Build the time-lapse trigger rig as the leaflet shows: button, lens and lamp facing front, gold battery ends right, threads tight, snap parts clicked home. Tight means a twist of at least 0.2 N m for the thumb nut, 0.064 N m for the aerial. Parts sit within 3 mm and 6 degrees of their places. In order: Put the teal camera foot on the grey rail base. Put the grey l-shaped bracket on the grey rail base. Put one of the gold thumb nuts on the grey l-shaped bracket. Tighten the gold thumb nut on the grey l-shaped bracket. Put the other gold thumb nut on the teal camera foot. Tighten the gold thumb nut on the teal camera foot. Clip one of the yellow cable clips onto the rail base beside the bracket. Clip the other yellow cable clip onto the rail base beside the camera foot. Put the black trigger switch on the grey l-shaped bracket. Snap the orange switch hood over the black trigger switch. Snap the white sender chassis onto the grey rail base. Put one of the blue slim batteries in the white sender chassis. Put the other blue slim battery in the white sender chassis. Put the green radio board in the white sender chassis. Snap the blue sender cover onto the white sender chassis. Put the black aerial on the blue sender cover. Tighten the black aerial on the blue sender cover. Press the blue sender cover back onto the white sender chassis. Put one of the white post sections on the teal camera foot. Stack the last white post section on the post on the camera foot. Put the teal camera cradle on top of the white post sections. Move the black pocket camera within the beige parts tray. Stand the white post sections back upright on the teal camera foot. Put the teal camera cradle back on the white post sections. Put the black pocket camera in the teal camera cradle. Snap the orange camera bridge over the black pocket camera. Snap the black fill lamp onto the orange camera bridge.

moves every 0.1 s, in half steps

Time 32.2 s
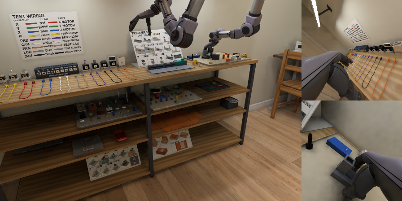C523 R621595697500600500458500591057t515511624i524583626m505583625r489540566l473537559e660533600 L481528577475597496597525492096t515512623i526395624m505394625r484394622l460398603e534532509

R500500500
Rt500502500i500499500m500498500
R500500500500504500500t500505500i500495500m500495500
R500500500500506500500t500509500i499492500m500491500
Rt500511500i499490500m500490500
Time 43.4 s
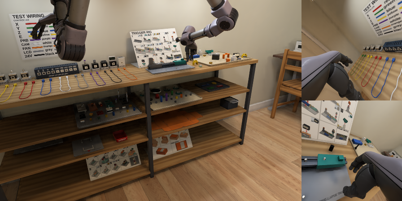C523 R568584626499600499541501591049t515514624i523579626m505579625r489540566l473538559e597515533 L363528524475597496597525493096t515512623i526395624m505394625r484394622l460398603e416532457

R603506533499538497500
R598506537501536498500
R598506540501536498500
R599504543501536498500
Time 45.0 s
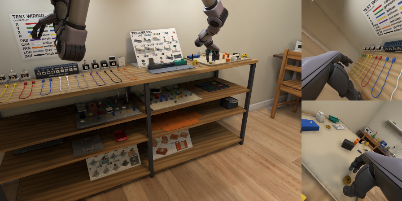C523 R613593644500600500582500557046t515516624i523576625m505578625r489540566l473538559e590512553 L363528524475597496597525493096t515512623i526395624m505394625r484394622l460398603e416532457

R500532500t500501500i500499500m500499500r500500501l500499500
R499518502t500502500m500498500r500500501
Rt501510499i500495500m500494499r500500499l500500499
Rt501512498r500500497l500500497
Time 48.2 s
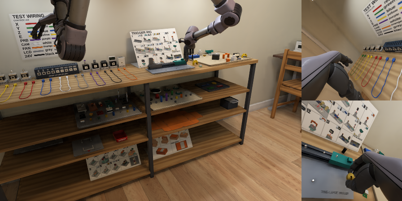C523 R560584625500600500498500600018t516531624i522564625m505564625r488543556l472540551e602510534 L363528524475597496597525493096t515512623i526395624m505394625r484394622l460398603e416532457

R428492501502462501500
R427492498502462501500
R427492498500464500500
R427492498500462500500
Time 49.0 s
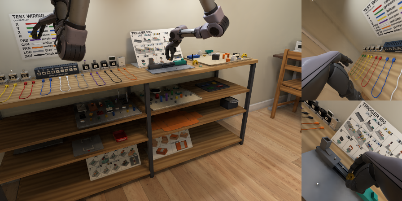C523 R529581625500600500446500584018t516531624i522564625m505564625r488543556l472540551e586523535 L363528524475597496597525493096t515512623i526395624m505394625r484394622l460398603e416532457

R427492498500462500500
R427492498500462500500
R432492499500464500500
R439496499499468502500
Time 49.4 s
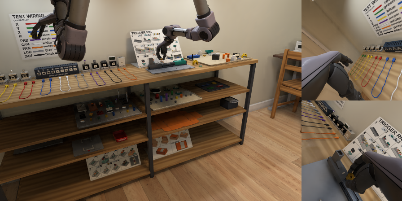C523 R514580624500600501425500566018t516531624i522564625m505564625r488543556l472540551e575528539 L363528524475597496597525493096t515512623i526395624m505394625r484394622l460398603e416532457

R456508498499478502500
R475518498500488500500
R491514499500494500500t501519493
hold
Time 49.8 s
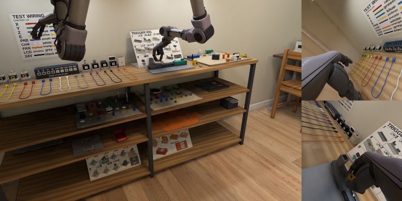C523 R509582624500600500419500559018t515531624i522564625m505564625r488543556l472540551e568531540 L363528524475597496597525493096t515512623i526395624m505394625r484394622l460398603e416532457

R502500501
hold
hold
hold
R501504498501500503500
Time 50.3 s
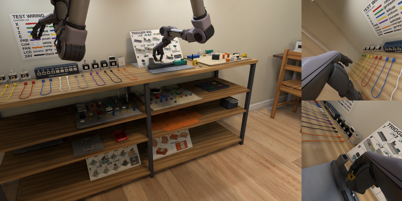C523 R509582624500600500419500559018t515531624i522564625m505564625r488543556l472540551e568531540 L363528524475597496597525493096t515512623i526395624m505394625r484394622l460398603e416532457

R504508498501500506500
R504510498
R503508499
R497506501
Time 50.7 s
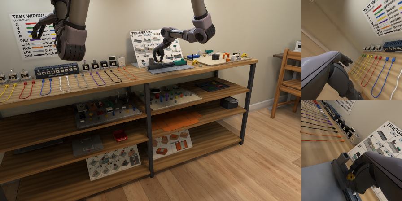C523 R509584624498600501419498559018t515531624i522564625m505564625r488543556l472540551e569530539 L363528524475597496597525493096t515512623i526395624m505394625r484394622l460398603e416532457

R499506502
R500506500
R500504500
hold
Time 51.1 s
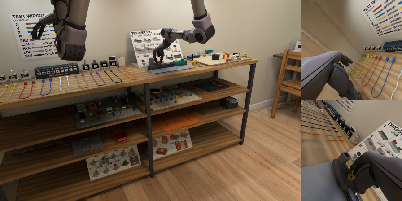C523 R509585624497600501420497559018t515531624i522564625m505564625r488543556l472540551e569531539 L363528524475597496597525493096t515512623i526395624m505394625r484394622l460398603e416532457

hold
R500502500500520500500t502516495i499491497m500492497
R500502500500542500500t501514496i499492497m500493497
R498502499501570498500t501513497i500493498m500493498
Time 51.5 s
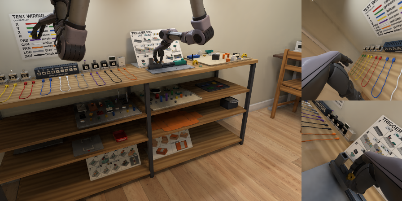C523 R509585624497600501433497574018t515531624i522564625m505564625r488543556l472540551e567532536 L363528524475597496597525493096t515512623i526395624m505394625r484394622l460398603e416532457

R497502501501590498500t501512497m500494498
R497504501500604500500t501512497i500494498
R499504502500604500500t502511497
R497502501499606497500m500495498
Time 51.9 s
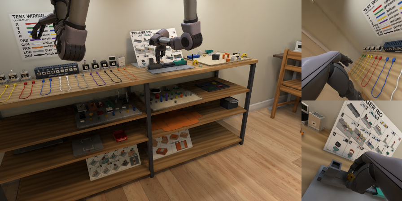C523 R509585624498600502501498600018t515530624i522563625m505564625r488543556l472540551e549538526 L363528524475597496597525493096t515512623i526395624m505394625r484394622l460398603e416532457

R497502501499604497500i500495499
R496504502501602498500
R496504502501604498500
R498502503499606497500t502510497
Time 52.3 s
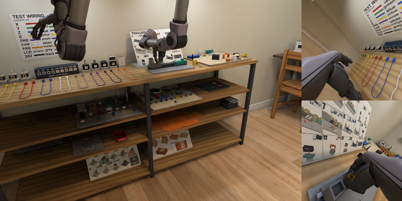C523 R508585624500600502569498572018t514530624i522563625m505564625r488543556l472540551e530537530 L363528524475597496597525493096t515512623i526395624m505394625r484394622l460398603e416532457

R498502503499604497500
R498502503499602497500
R498502503498596499500
R498502503498564499500
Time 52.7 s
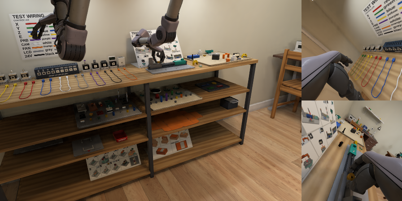C523 R508585625502600501599498511019t514531624i522564625m505565625r488543556l472540551e517531546 L363528525475597496597525493096t515512623i526395624m505394625r484394622l460398603e416532457

R499502502498524499500
hold
hold
R500500500501494503500t502507499i500496499m500495499
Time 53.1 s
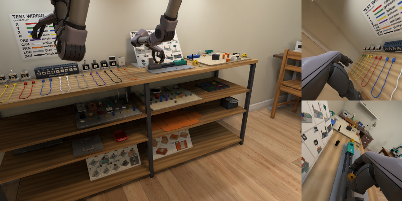C523 R509585625503600501600497507019t514531624i522564625m505565625r488543556l472540551e516529549 L363528524475597496597525493096t515512623i526395624m505394625r484394622l460398603e416532457

R503500499498486506500t501502500i500499500m500498500
R503496499498466503500t500499500i500501500m500501500
R500494500499446502500
R498496499500420500500i500501500
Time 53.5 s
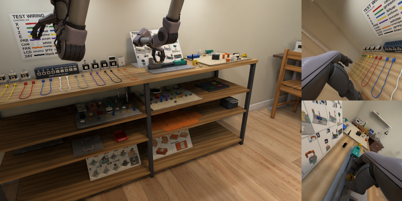C523 R508584625500600500593500537022t514529624i522565625m505567626r488543556l472540551e520532544 L363528524475597496597525493096t515512623i526395624m505394625r484394622l460398603e416532457

R501496498502398501500t500499500i500501500m500501500
R502498497502390501500t500497500i500503500m500503500
R504498498502386501500t499495500i500504500m500505500
R501498498502388501500m500503500
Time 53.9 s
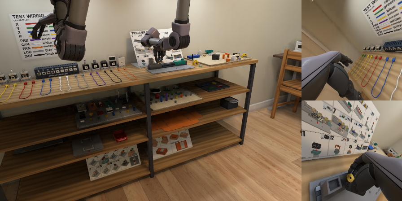C523 R509584624500600499537500593029t514525624i522568625m505570626r488543556l472540551e534538530 L363528524475597496597525493096t515512623i526395624m505394625r484394622l460398603e416532457

R504498498502386501500t500498500i500502500r500499503l500499502
R503500499501388503500t501499500i500502500r500499505l500499504
R503500499501388503500r500499505l500499505
R503502499501388503500r500499505l500499505
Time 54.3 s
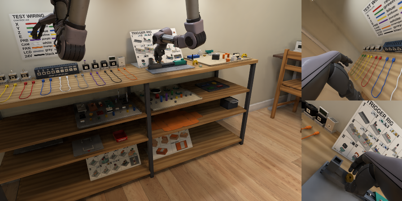C523 R509584624501600500457500590032t515524624i523571625m505571626r488542561l473539555e555536529 L363528524475597496597525493096t515512623i526395624m505394625r484394622l460398603e416532457

R503504499501394503500r500499505l500499504
R502502501501432503500r500499504l500499503
Rt500499500r500499503l500499502
hold
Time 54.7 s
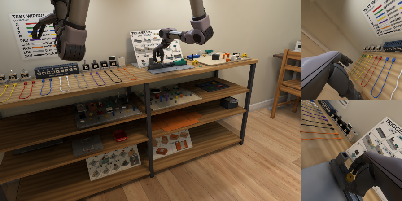C523 R509585624500600501425500566032t515523624i523571625m505571626r489540566l473538559e566532537 L363528524475597496597525493096t515512623i526395624m505394625r484394622l460398603e416532457

hold
hold
hold
R498500499498502499500t500503500i500497500m500496500
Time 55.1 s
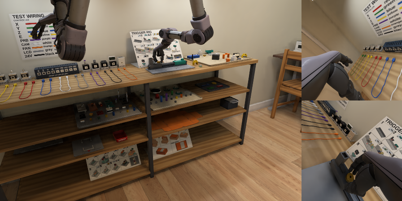C523 R509585624500600501425500566033t515523624i523571625m505571626r489540566l473537559e566532537 L363528524475597496597525493096t515512623i526395624m505394625r484394622l460398603e416532457

R498500499498506499500t500504500i500495500m500494500
R497500501500510500500
R500500500500516500500t500503501i500495500m500495500
R500500500500526500500t500503500
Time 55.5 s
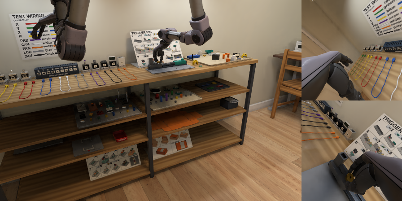C523 R509584624500600500432500573022t515527625i522565626m505564626r489540566l473537559e565533536 L363528525475597496597525493096t515512623i526395624m505394625r484394622l460398603e416532457

R498500499500538500500t500504500
R498500499500560500500t501503499i500498499m500498499r500500499
R500502500500582500500t501507498i500496499m500496498r500500497l500501498
R497502501500596500500t502509497i500495498m500494497l500500497
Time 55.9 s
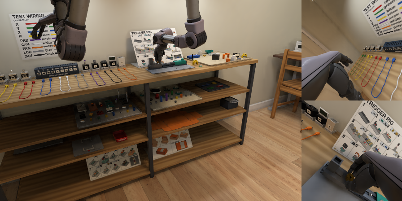C523 R509585624499600500474500597020t515529624i522564625m505563625r489540564l473538558e556536529 L363528524475597496597525493096t515512623i526395624m505394625r484394622l460398603e416532457

R497500501501596498500r500500497
R497500501499598497500t501510498i499494499m500494498r500500497l500500498
R499500502499596497500m500494498l500500498
R498500503501598498500r500500497l500500498
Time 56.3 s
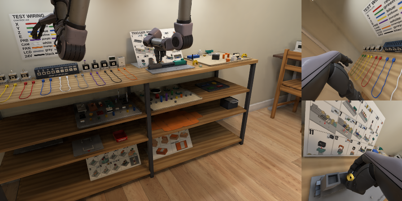C523 R509585624499600500544501590019t514529624i522563625m505563625r489540561l473538555e537538528 L363528524475597496597525493096t515512623i526395624m505394625r484394622l460398603e416532457

R497500501501598498500l500500498
R497500501498598499500t502510498i500496499r500501497l500501498
R498502503498598499500t502508498m500496499l500501498
R498500503498596499500t502507499i500497499r500501498
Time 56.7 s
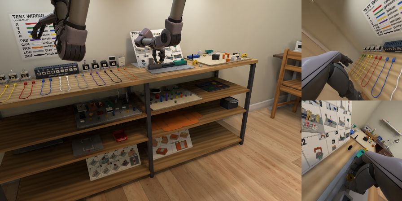C523 R509585625499600500588500548019t514529624i522563625m505563625r488541558l473538553e523535539 L363528524475597496597525493096t515512623i526395624m505394625r484394622l460398603e416532457

R499500502498590499500t502506499m500497499r500501499l500501499
R499500502498556499500t502505499r500501500
R499500502498522499500t502504499i500498499l500501501
Rr500500502
